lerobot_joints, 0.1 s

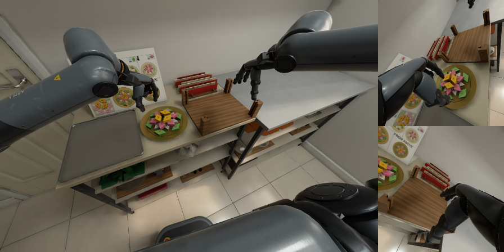R joints 24 134 -18 131 106 -40 39, 497 -346 229, 0 0 -100, 100 0 0, 96, tips 17 -13 122, 29 106 123, 6 107 125, -18 107 121. L joints 68 58 -47 125 70 -78 42, 528 32 211, 0 1 -100, -80 60 0, 32, tips 16 -13 124, 27 -80 125, 6 -44 74, -13 -40 66. Torso joints 587. Camera 126 -20 500, 65 -17 -74, -25 -97 0
{"right_j1.pos": 24.0, "right_j2.pos": 134.2, "right_j3.pos": -18.2, "right_j4.pos": 131.2, "right_j5.pos": 106.2, "right_j6.pos": -40.2, "right_j7.pos": 39.1, "right_grip.pos": 100, "right_thumb_x.pos": 16.8, "right_thumb_y.pos": -12.7, "right_thumb_z.pos": 121.9, "right_index_x.pos": 29.1, "right_index_y.pos": 106.0, "right_index_z.pos": 123.5, "right_middle_x.pos": 5.6, "right_middle_y.pos": 107.0, "right_middle_z.pos": 124.6, "right_ring_x.pos": -18.0, "right_ring_y.pos": 106.8, "right_ring_z.pos": 121.1, "left_j1.pos": 67.5, "left_j2.pos": 58.3, "left_j3.pos": -46.6, "left_j4.pos": 125.0, "left_j5.pos": 70.4, "left_j6.pos": -78.1, "left_j7.pos": 41.9, "left_grip.pos": 34, "left_thumb_x.pos": 16.5, "left_thumb_y.pos": -12.9, "left_thumb_z.pos": 123.6, "left_index_x.pos": 26.5, "left_index_y.pos": -79.6, "left_index_z.pos": 125.1, "left_middle_x.pos": 5.6, "left_middle_y.pos": -43.7, "left_middle_z.pos": 74.4, "left_ring_x.pos": -13.1, "left_ring_y.pos": -40.4, "left_ring_z.pos": 66.5, "t1.pos": 586.5}

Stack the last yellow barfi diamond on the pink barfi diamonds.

{"right_j1.pos": 24.0, "right_j2.pos": 134.2, "right_j3.pos": -18.3, "right_j4.pos": 131.3, "right_j5.pos": 106.1, "right_j6.pos": -40.2, "right_j7.pos": 39.1, "right_grip.pos": 100, "right_thumb_x.pos": 16.8, "right_thumb_y.pos": -12.7, "right_thumb_z.pos": 121.9, "right_index_x.pos": 29.1, "right_index_y.pos": 105.9, "right_index_z.pos": 123.5, "right_middle_x.pos": 5.6, "right_middle_y.pos": 107.0, "right_middle_z.pos": 124.6, "right_ring_x.pos": -18.0, "right_ring_y.pos": 106.8, "right_ring_z.pos": 121.1, "left_j1.pos": 67.7, "left_j2.pos": 58.3, "left_j3.pos": -46.4, "left_j4.pos": 125.1, "left_j5.pos": 70.9, "left_j6.pos": -78.4, "left_j7.pos": 41.9, "left_grip.pos": 34, "left_thumb_x.pos": 16.5, "left_thumb_y.pos": -12.4, "left_thumb_z.pos": 123.6, "left_index_x.pos": 26.4, "left_index_y.pos": -79.0, "left_index_z.pos": 125.0, "left_middle_x.pos": 5.6, "left_middle_y.pos": -43.7, "left_middle_z.pos": 74.4, "left_ring_x.pos": -13.3, "left_ring_y.pos": -40.4, "left_ring_z.pos": 65.7, "t1.pos": 586.5}
